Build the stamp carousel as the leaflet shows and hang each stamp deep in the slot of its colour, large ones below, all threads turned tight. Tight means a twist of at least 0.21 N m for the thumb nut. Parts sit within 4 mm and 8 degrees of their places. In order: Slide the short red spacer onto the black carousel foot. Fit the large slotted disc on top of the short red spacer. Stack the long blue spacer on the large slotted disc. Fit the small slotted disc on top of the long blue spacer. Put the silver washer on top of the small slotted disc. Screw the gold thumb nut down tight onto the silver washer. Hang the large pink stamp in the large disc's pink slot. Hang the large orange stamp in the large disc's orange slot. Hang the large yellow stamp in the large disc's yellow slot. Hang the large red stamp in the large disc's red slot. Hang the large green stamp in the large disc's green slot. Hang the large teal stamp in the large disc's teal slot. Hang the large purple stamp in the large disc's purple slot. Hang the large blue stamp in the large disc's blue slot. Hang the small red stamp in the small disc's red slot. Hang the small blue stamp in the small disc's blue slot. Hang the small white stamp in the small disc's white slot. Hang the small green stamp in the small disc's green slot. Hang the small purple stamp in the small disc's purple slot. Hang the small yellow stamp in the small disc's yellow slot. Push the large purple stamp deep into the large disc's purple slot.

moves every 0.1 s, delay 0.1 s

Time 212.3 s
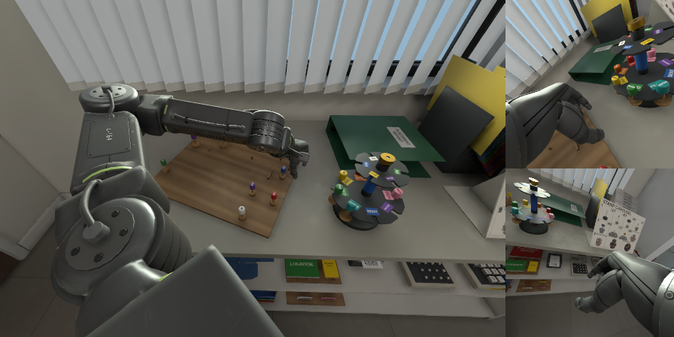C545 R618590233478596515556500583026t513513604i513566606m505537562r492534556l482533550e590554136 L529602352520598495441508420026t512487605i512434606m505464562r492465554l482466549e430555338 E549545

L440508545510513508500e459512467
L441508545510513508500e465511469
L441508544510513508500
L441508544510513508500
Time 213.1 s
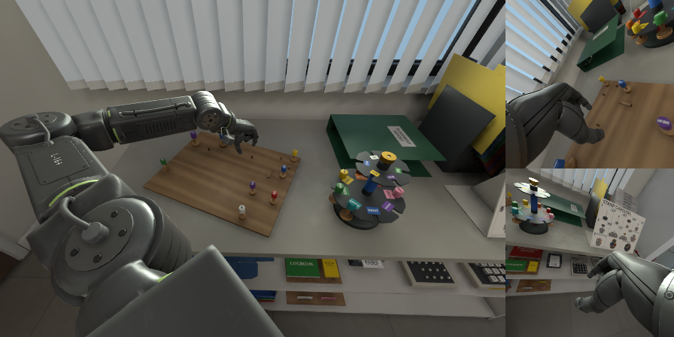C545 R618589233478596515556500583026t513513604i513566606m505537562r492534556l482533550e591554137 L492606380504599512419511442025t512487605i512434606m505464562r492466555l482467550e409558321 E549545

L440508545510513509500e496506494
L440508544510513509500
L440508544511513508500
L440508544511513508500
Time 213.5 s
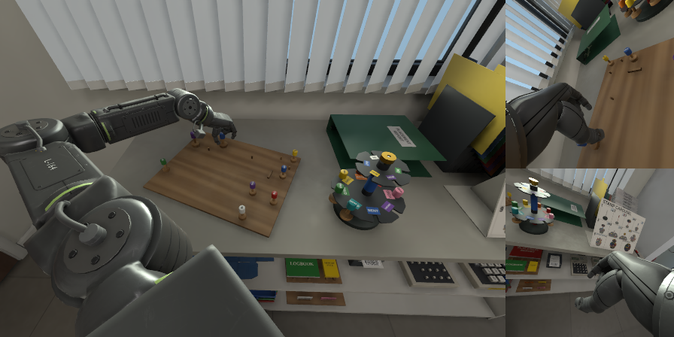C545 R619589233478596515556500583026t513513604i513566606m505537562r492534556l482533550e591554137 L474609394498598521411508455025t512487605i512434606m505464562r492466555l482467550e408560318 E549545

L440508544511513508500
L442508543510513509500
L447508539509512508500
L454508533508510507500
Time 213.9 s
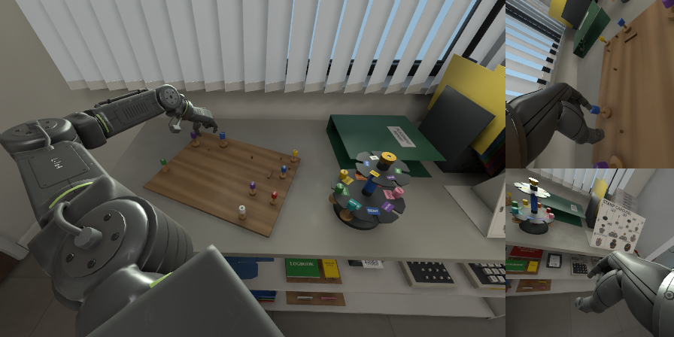C545 R619589233478596515556500583026t513513604i513566606m505537562r492534556l482533550e591554137 L455612409495595532405505468025t512487605i512434606m505464562r492466555l482467550e410561321 E549545

L464507526507508506500
L473505519506506505500
L482504512
L489503507503502502500
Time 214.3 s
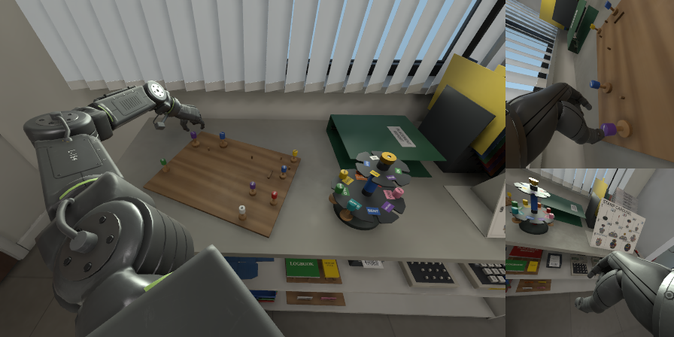C545 R619589233478597515556500583026t513513604i513566606m505537562r492534556l482533550e591554136 L443615418492592539402501478025t512487605i512434606m505464562r492466555l482467550e415560326 E549545

hold
hold
hold
L500499500
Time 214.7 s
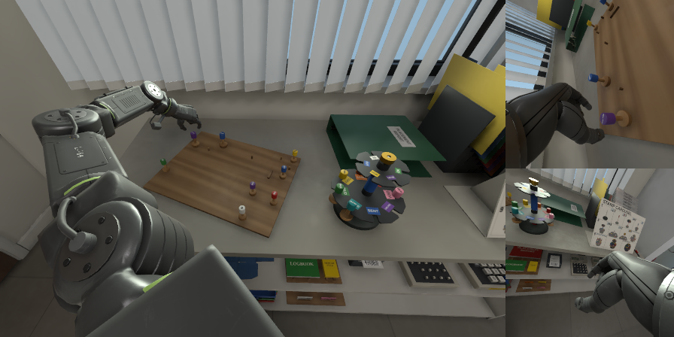C545 R618589233478597515556500583026t513513604i513566606m505537562r492534556l482533550e591554136 L440616420492591541402500480025t512487605i512434606m505464562r492466555l482467550e416560328 E549545

hold
hold
L500511499t500497500i500505500
L500522499t500495500i500508500
L499524499t500495500
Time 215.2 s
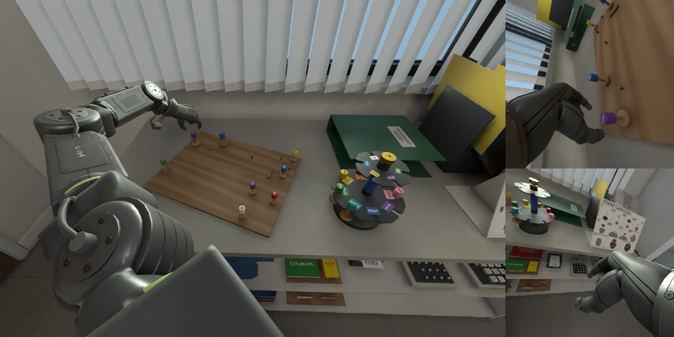C545 R618589233478597515556500583026t513513604i513566606m505537562r492534556l482533550e591554136 L440616420492591541402500480024t512486605i512435606m505464562r492466555l482467550e417560328 E549545

L499518499t500495500i500508500
Lt500496500i501508500
Lt500495500i501508500
Lt500495500i501508500
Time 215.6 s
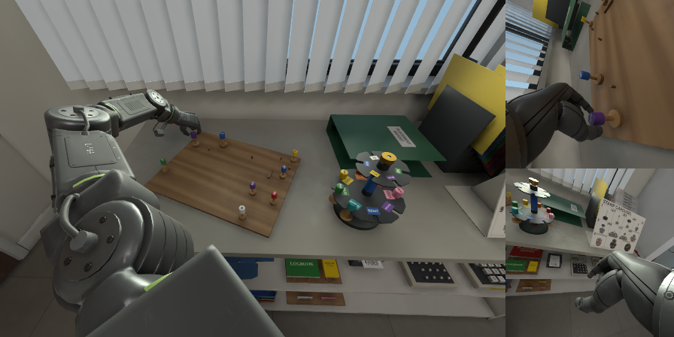C545 R618589233478597515556500583026t513513604i513566606m505537562r492534556l482533550e591554136 L440623420492591541402500480014t513481605i512445606m505464562r492466555l482467550e418560330 E549545

Lt500499500i500504499
L499500499t500495498i501508497m500500499r500500499l500500499
Lt501493498i502508497m500500497r500500498l501500498
Lt501490498i501508498r500500497
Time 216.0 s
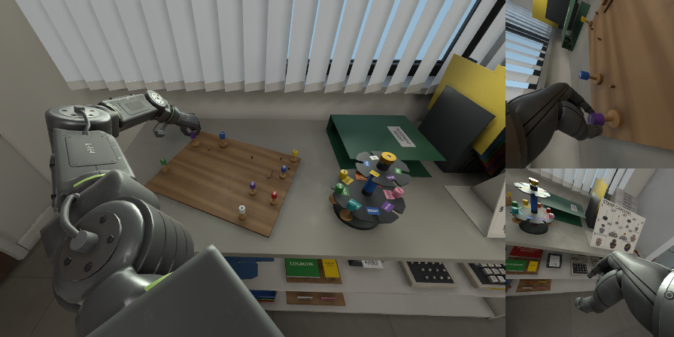C545 R618589233478596515556500583026t513513604i513566606m505537562r492534556l482533550e591554136 L440623420492591541402500480011t512480605i513449606m505464562r492466555l482467550e419560330 E549545

Lt501491498m500500497l501500498
Lt501492499m500500497r500500498l500500498
Lr500500498
hold
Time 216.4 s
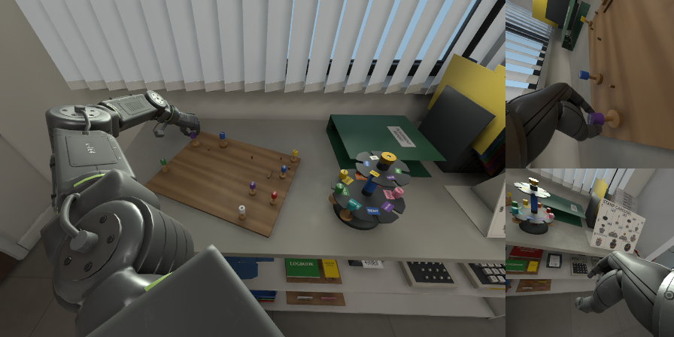C545 R618589233478596515556500583026t513513604i513566606m505537562r492534556l482533550e591554136 L440623420492591541402500480010t513479604i513449606m505463559r492467552l483467547e419560330 E549545

Lm500500498r500499498l500499499
L505493497500502500500
L515482494500505500500
L529472487500507500500
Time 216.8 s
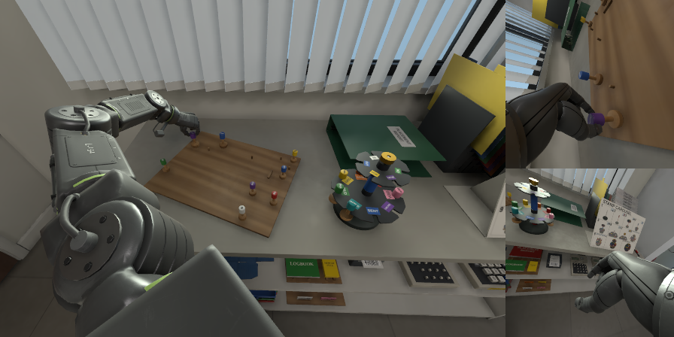C545 R618589233478597515556500583026t513513604i513566606m505537562r492534556l482533550e591554136 L440622420492591541402500480010t512479605i513449606m505463556r492466550l482466546e418560330 E549545

L542466479500508500500
L550464471500507500500
L554463466501506500500
L555463463
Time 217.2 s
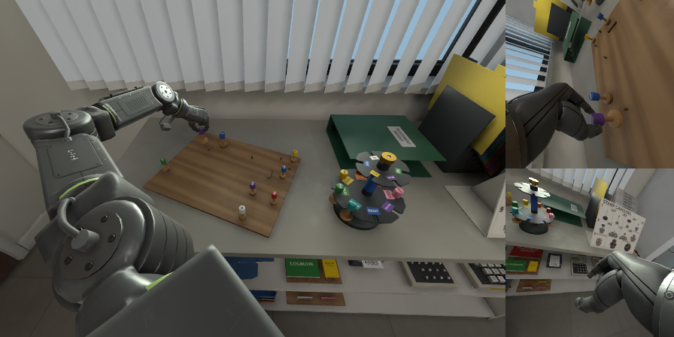C545 R618589233478597515556500583026t513513604i513566606m505537562r492534556l482533550e591554136 L453613414495591542401500488010t512479605i513449606m505463556r492466550l482466546e414560326 E549545

L556463461500503500500
L555463460500503499500
L555464458
L554464458500502499500e499498499
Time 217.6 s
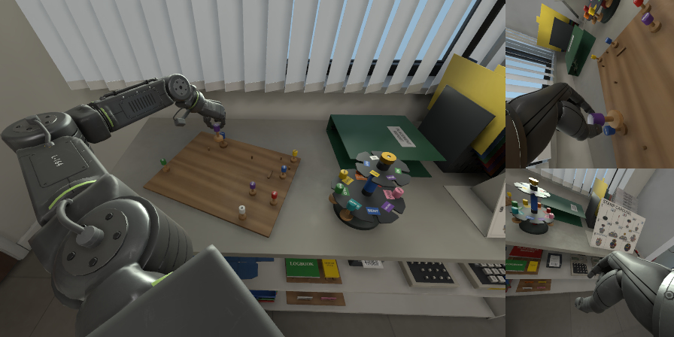C545 R619589233478597515556500583026t513513604i513566606m505537562r492534556l482533550e591554137 L470602403496590542400499491010t512479605i513449606m505463556r492466550l482466546e410559322 E549545

L555465457e504500504
L555466457
L556468457
L556470457499501499500
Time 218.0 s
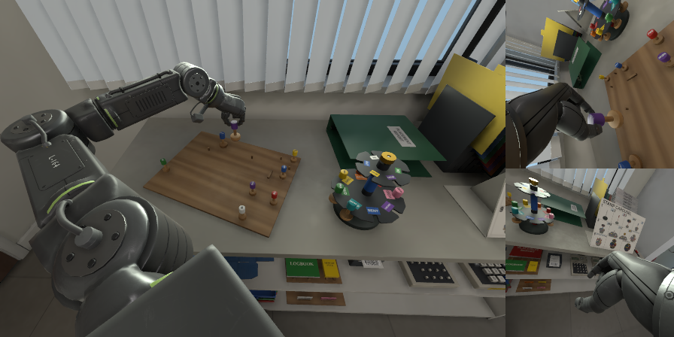C545 R619589233478597515556500583026t513513604i513566606m505537562r492534556l482533550e591554137 L487591390496590543400500493010t512479605i513449606m505463556r492466550l482466546e411559322 E549545

L558472457
L558475457
L559477457500501500500
L560479457
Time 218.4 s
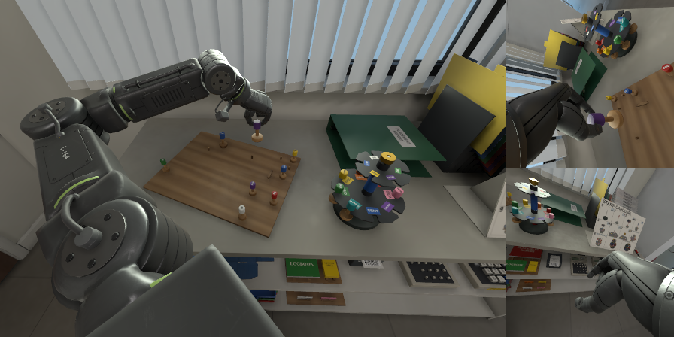C545 R618589233478597515556500583026t513513604i513566606m505537562r492534556l482533550e591554137 L505583377497591542400500493010t512479605i513449606m505463556r492466550l482466546e416556328 E549545

L561481457
L561484457500501499500
L562485457e553482528
L562487458e557478525
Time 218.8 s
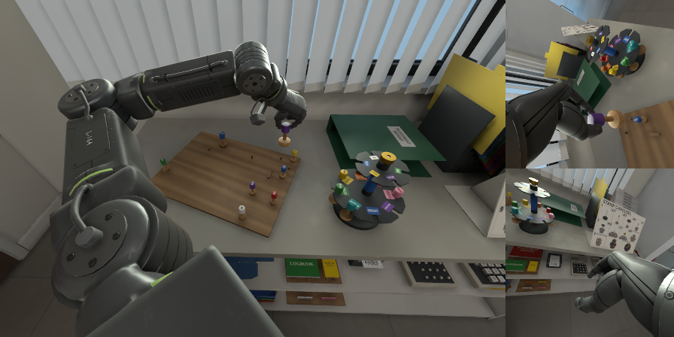C545 R618589233478597515556500583026t513513604i513566606m505537562r492534556l482533550e590554136 L524577364497591542400499494010t512479605i513449606m505463556r492466550l482466546e428552337 E549545

L563489458e562479523
L563490458e566478519
L563492458e569481515
L564494459e573480509
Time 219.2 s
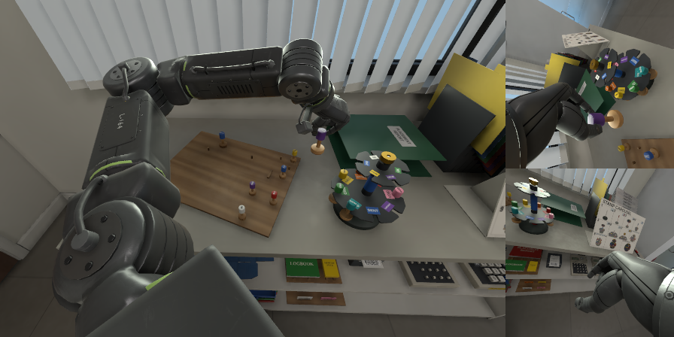C545 R618589233478597515556500583026t513513604i513566606m505537562r492534556l482533550e590554136 L544574352497591542400500494010t512479605i513449606m505463556r492466550l482466546e446545345 E549545

L564496459e573482504
L564497459e574475496
L564498459e573477491
L564501459e572475484
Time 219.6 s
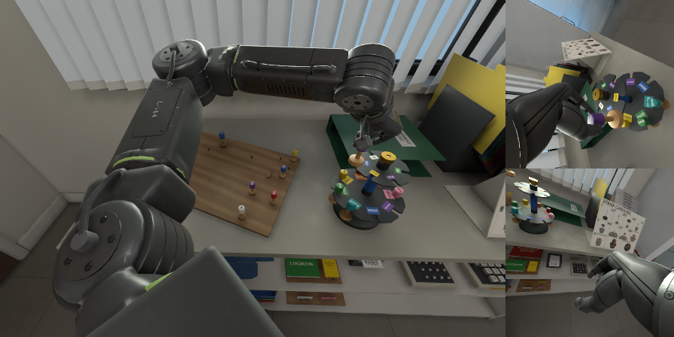C545 R618589233478597515556500583026t513513604i513566606m505537562r492534556l482533550e590554136 L564573339497591542400500494010t512479605i513449606m505463556r492466550l482466546e469539347 E549545

L564503460e572478478
L563507461e570484474
L563511462e569494471
L561519464500500499500e566504470
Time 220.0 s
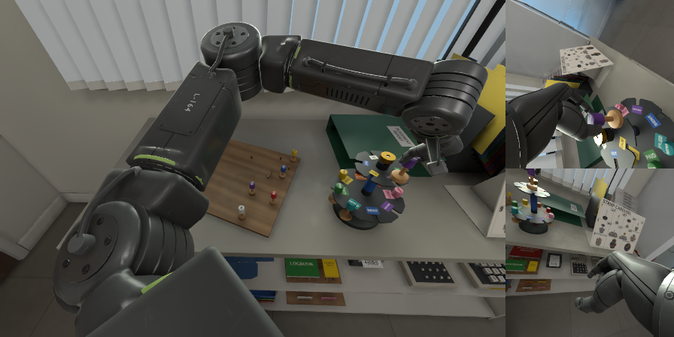C545 R618589233478596515556500583026t513513604i513566606m505537562r492534556l482533550e590554136 L586575326497591542400499494010t512479605i513449606m505463556r492466550l482466546e496531339 E549545

L557528466e562512469
L547541472500499499500
L533554481
L515564493
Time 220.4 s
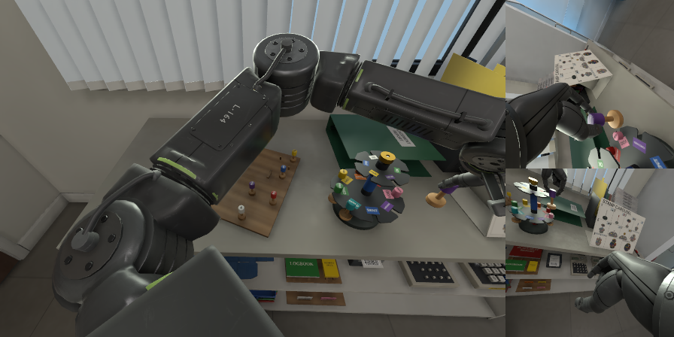C545 R618589233478596515556500583026t513513604i513566606m505537562r492534556l482533550e590554137 L601583317496591542400499493010t512479605i513449606m505463556r492466550l482466546e510533332 E549545

L498569504
L485565511
L479555513
L480541512
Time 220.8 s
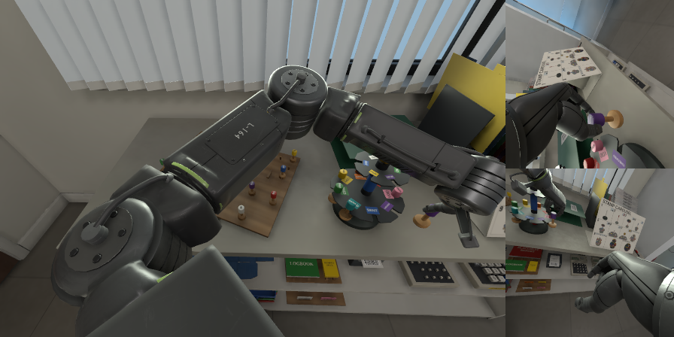C545 R618589233478596515556500583026t513513604i513566606m505537562r492534556l482533550e590553136 L602603318497591542400500493010t512479605i513449606m505463556r492466550l482466546e515544331 E549545

L485528509
L490516506
hold
hold
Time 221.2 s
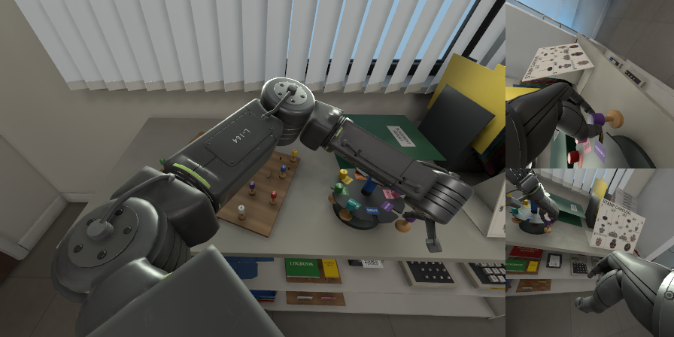C545 R618589233478596515556500583026t513513604i513566606m505537562r492534556l482533550e590554136 L598612320497591542400500493010t512479605i513449606m505463556r492466550l482466546e512550335 E549545

hold
hold
L494499506500500501500
L489498512500500502500
L485498516
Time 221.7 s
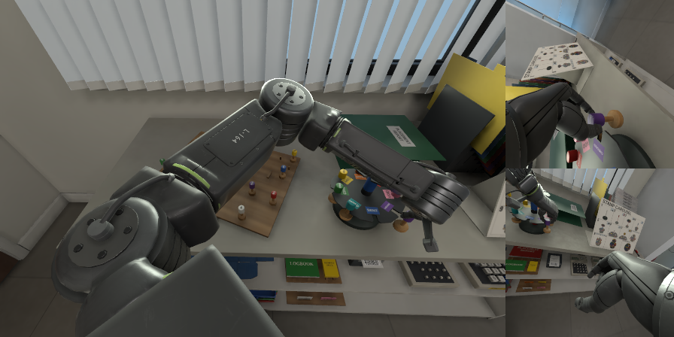C545 R618589233478596515556500583026t513513604i513566606m505537562r492534556l482533550e590554136 L597613321497591542400500493010t512479605i513449606m505463556r492466550l482466546e511551335 E549545

L485499516500500502500
L488500513
L491502509
L494502505
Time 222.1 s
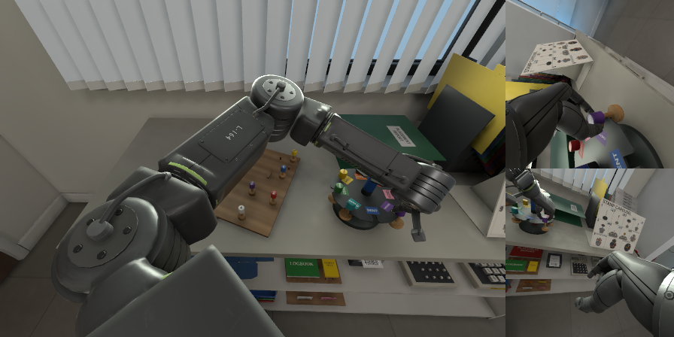C545 R618589233478596515556500583026t513513604i513566606m505537562r492534556l482533550e590554136 L593613325495591542400498493010t514478605i513448606m505463556r492466550l482466546e507550338 E549545

L496502503
L497502501
Lt497494498i502511497r500499499l500500499
hold
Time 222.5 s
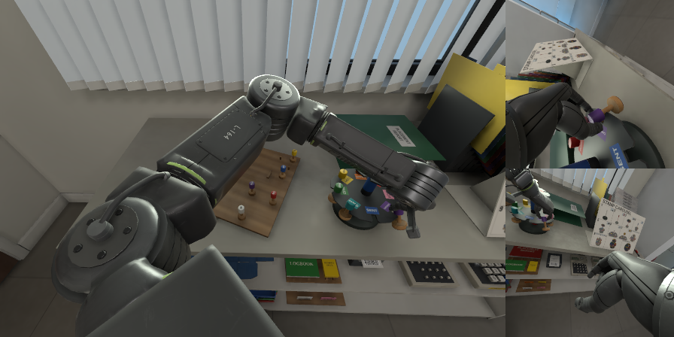C545 R618589233478596515556500583026t513513604i513566606m505537562r492534556l482533550e590553136 L592613327495591542400498493009t515477605i513447607m505463556r492466550l482466546e506551338 E549545

hold
L498500500t499497500i501506499
L497499500t501500500i499500500r500501501l500500501
Lt501501500i500499500
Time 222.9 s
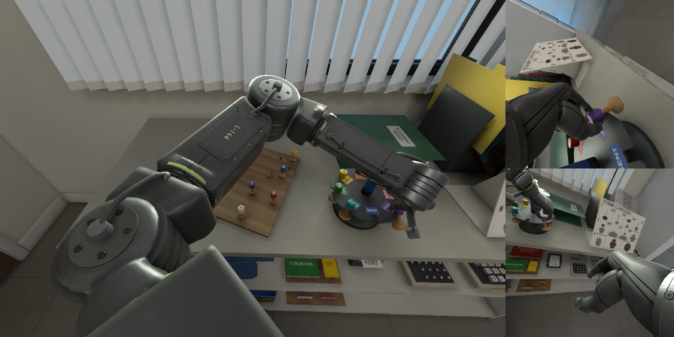C545 R618589233478596515556500583026t513513604i513566606m505537562r492534556l482533550e590554136 L592613327495591542400498493009t514477604i513447607m505463556r492465549l482466545e506551338 E549545

L498498500t500502500i500499499
Lt500503500i500499499
L499496498t500503500i500497500
L499489490t499508500i500490499m500500502r500500502l500500501
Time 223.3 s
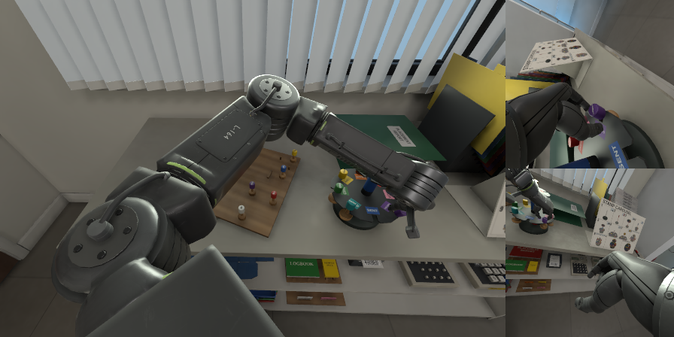C545 R618589233478596515556500583026t513513604i513566606m505537562r492534556l482533550e590553136 L592613327495591542400497493012t515479605i512445606m505463556r492466550l482466546e506551338 E549545

L498479479500501499500t499511500i500488499m500499503r500500503
L492466469t498508500i500492499m500499503r500500504l500500501
L482457465t499502500m500500504r500501502l500500501e497472498
L465457475500502500500m500501504r500500502l500500501
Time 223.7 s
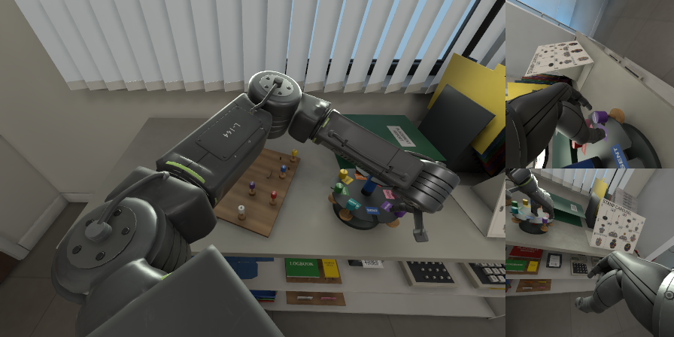C545 R618589233478596515556500583026t513513604i513566606m505537562r492534556l482533550e590553136 L592608322495591542400498494027t514488605i512434605m505463558r492466553l482466547e506548338 E549545

L449464489l500500501e464468512
L437476507500502500500l501501503e448473517
L432487520e436482520
L431497530r500500501e427494520
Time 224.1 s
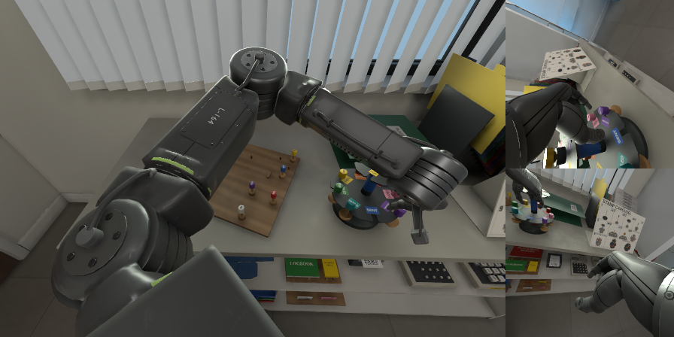C545 R618589233478596515556500583026t513513604i513566606m505537562r492534556l482533550e590554137 L579596317497590543400499496026t513487605i512434605m505464562r492466555l482467548e497539341 E549545

L431503535499501501500e421505517
L433507538e416517514
L434509540500502501500e414523507
L435510543e413524499
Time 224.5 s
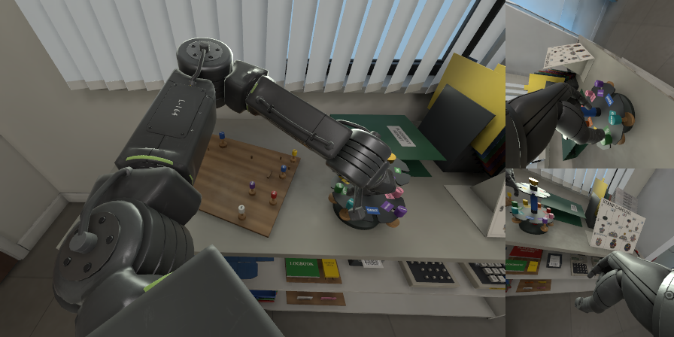C545 R618589233478596515556500583026t513513604i513566606m505537562r492534556l482533550e590554136 L559596326498591542400499497026t513487605i512434605m505464562r492466556l482467550e474539347 E549545

L436510545e412525491
L438510546500501500500e414525483
L439510547
L440511548500501500500
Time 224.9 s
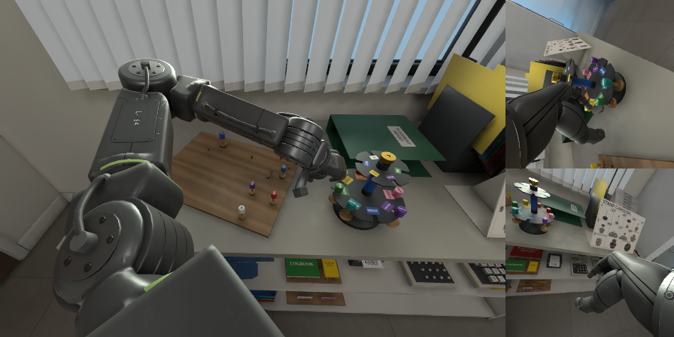C545 R618589233478596515556500583026t513513604i513566606m505537562r492534556l482533550e590554136 L540599340498590543400499499026t513487605i512434605m505464562r492466556l482467550e447547345 E549545

L441511549500501500500
L443511551500501500500e443525465
L444510552500501500500e453522466
L446509554500501500500e462519470
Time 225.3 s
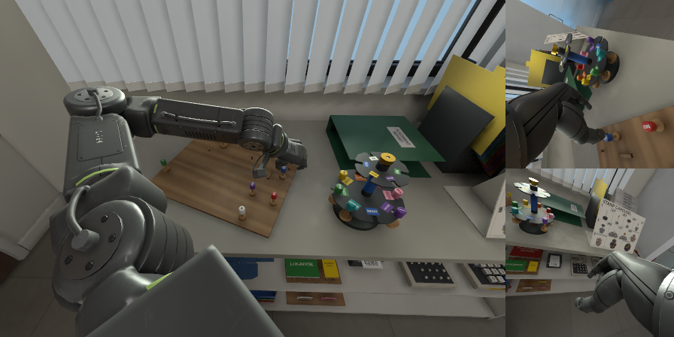C545 R618590233478596515556500583026t513513604i513566606m505537562r492534556l482533550e590554136 L522603355499591542400499500026t513487605i512434605m505464562r492466556l482467550e425555335 E549545

L447509555501502500500e471516474
L449509556e479512480
L450510557e486509486
L451510557501501500500
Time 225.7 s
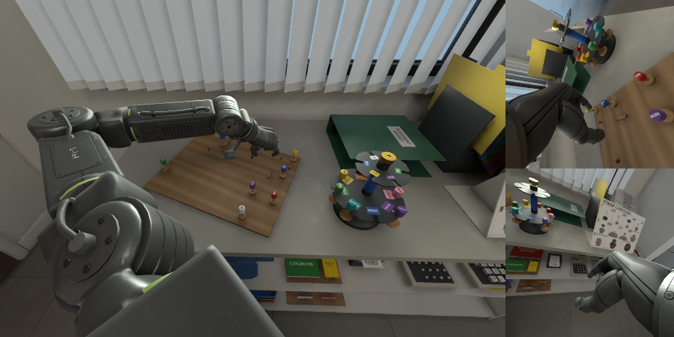C545 R618589233478596515556500583026t513513604i513566606m505537562r492534556l482533550e591554137 L506606372500591542400499502026t513487605i512434605m505464562r492466556l482467550e415560327 E549545

L451509558500501500500
L452509559
L452509559501502500500
L453510559
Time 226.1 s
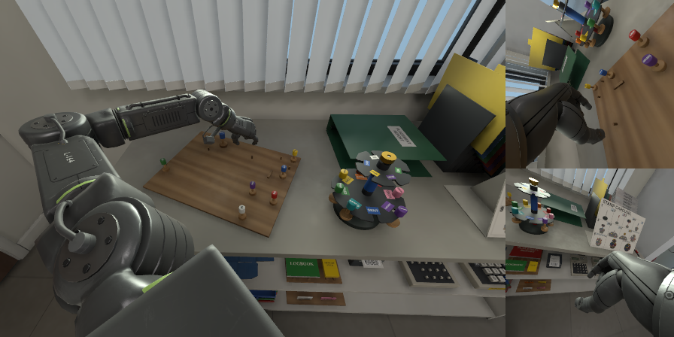C545 R618589233478596515556500583026t513513604i513566606m505537562r492534556l482533550e591554137 L491609390501591541400500503026t513487605i512434605m505464562r492466556l482467550e413561325 E549545

L454510558
L458509553501501500500
L464508546
L472507536
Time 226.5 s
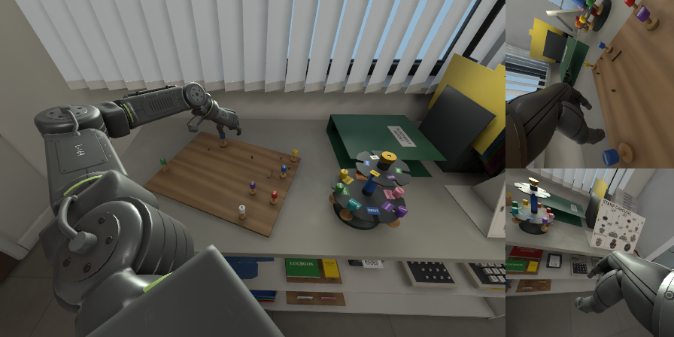C545 R618589233478596515556500583026t513513604i513566606m505537562r492534556l482533550e591554136 L477612408502591541400500505026t513487605i512434605m505464562r492466556l482467550e418558330 E549545

L480505527
L487504517
L492503510
hold
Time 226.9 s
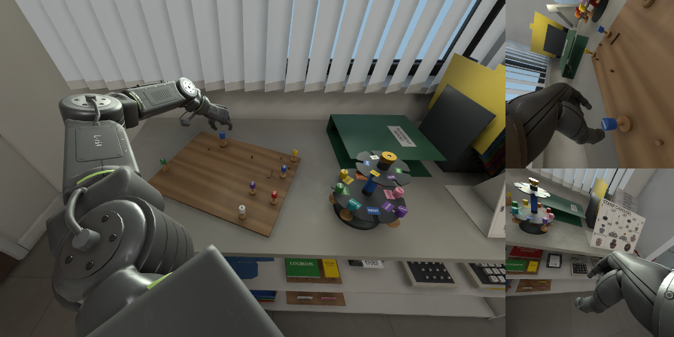C545 R618589233478597515556500583026t513513604i513566606m505537562r492534556l482533550e591554136 L470615418503591542400500506026t513487605i512434605m505464562r492466556l482467550e425556335 E549545

L498500502501501500500
L499500500
hold
L500499499500500500500
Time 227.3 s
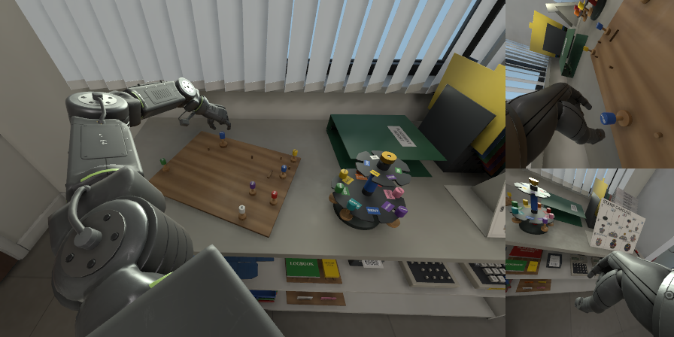C545 R618589233478597515556500583026t513513604i513566606m505537562r492534556l482533550e591554136 L469615419503591542400500506026t513487605i512434605m505464562r492466556l482467550e426556336 E549545

hold
hold
L499511499t499497500i500503500
L499522499t499495500i500505500
L499525499t500495500i500505500
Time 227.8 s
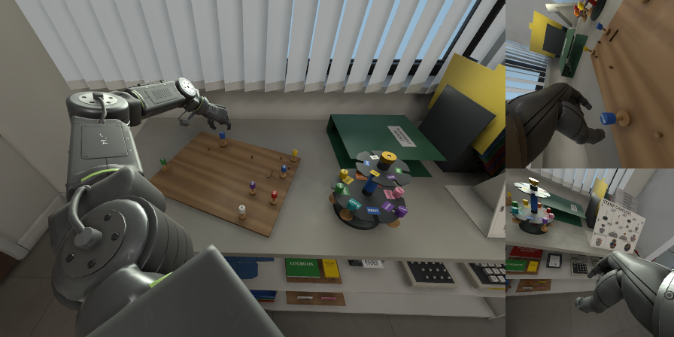C545 R618589233478596515556500583026t513513604i513566606m505537562r492534556l482533550e591554136 L469616419503591542400500506025t513487605i512434605m505464562r492466556l482467550e426556336 E549545

L500519499t500495500i500505500
Lt500495500i500505500
Lt500495500i500505500
Lt500495500i500505500
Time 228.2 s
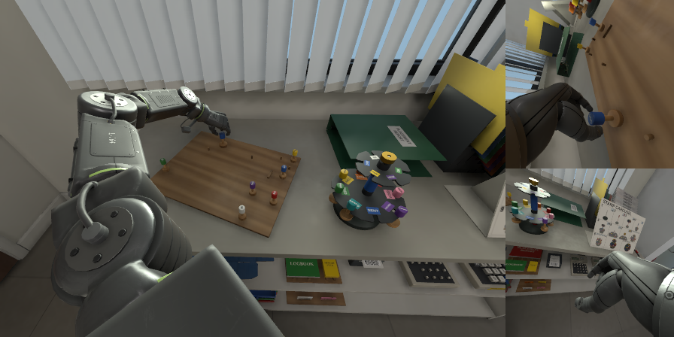C545 R618589233478597515556500583026t513513604i513566606m505537562r492534556l482533550e591554136 L468622419503591542400500506016t513481605i513441605m505464562r492466556l482467550e429557337 E549545

Lt500495500i500505500
Lt500495500i500505500
Lt500499500i500502500
Lt501495498i501506498m500500499r500500499l500500499
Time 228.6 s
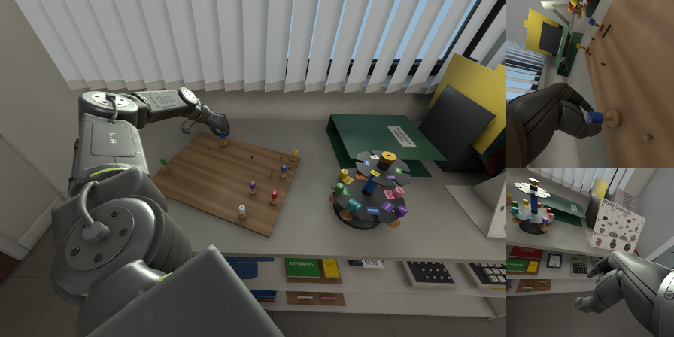C545 R618589233478597515556500583026t513513604i513566606m505537562r492534556l482533550e591554136 L469623419503591542400500506009t512476605i512445606m505464562r492466556l482467550e429557337 E549545

Lt501493498i501507498m500500497r500500497l500500498
Lt501491498i501508498
Lt500492498m500500497l501500498
Lm500500497r500500498l501500498
